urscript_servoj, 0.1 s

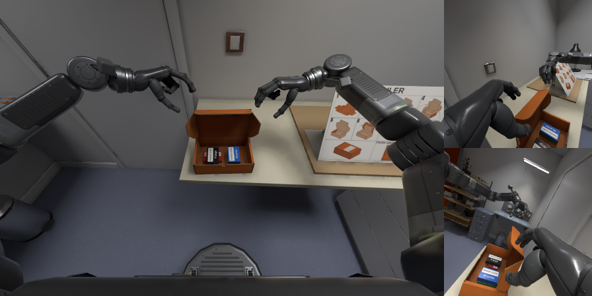R joints 80 41 -71 62 145 -82 -64, 514 -154 1125, -23 52 -82, 11 85 51, 65, tips 15 7 125, 23 86 126, 6 86 126, -10 40 66, -22 40 59. L joints 77 57 -66 102 115 -41 5, 494 117 1177, -5 -65 -75, -78 50 -38, 65, tips 15 -7 125, 24 -87 125, 6 -86 126, -10 -40 66, -21 -39 60. Torso joints 359. Base. Camera 73 0 1446, 64 0 -77, 0 -100 0
servoj([1.3908, 0.7114, -1.2349, 1.0756, 2.5323, -1.4257, -1.1124]) # right
rq_move(83) # right
set_thumb([0.015, 0.007, 0.125]) # right
set_index([0.023, 0.086, 0.126]) # right
set_middle([0.006, 0.086, 0.126]) # right
set_ring([-0.010, 0.040, 0.066]) # right
set_little([-0.022, 0.040, 0.059]) # right
servoj([1.3470, 1.0022, -1.1471, 1.7813, 1.9991, -0.7157, 0.0833]) # left
rq_move(84) # left
set_thumb([0.015, -0.007, 0.125]) # left
set_index([0.024, -0.087, 0.125]) # left
set_middle([0.006, -0.086, 0.126]) # left
set_ring([-0.010, -0.040, 0.066]) # left
set_little([-0.021, -0.039, 0.060]) # left
set_torso([0.359])
set_base([0.000, 0.000, 0.0000])

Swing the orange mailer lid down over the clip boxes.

servoj([1.3909, 0.7133, -1.2352, 1.0792, 2.5317, -1.4240, -1.1114]) # right
set_thumb([0.015, 0.006, 0.124]) # right
set_index([0.023, 0.087, 0.126]) # right
set_little([-0.021, 0.040, 0.059]) # right
servoj([1.2845, 0.9454, -1.0665, 1.6655, 2.1385, -0.8552, -0.2164]) # left
